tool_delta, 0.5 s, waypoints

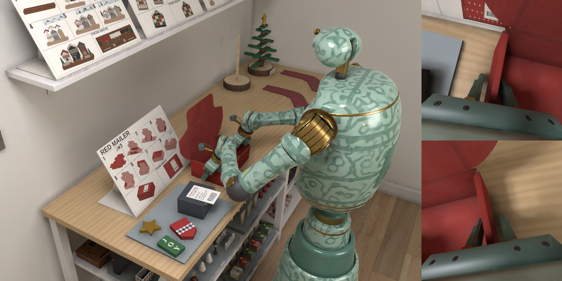R 110 1116 1671, -39 89 23, 51 0 86, 33. L -10 1115 1465, -39 89 24, 51 -1 86, 33. Base. Camera 1143, 0 54 84, 100 -1 0

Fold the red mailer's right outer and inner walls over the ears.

R517505439500491500500 L515496440500491500500 B500500500
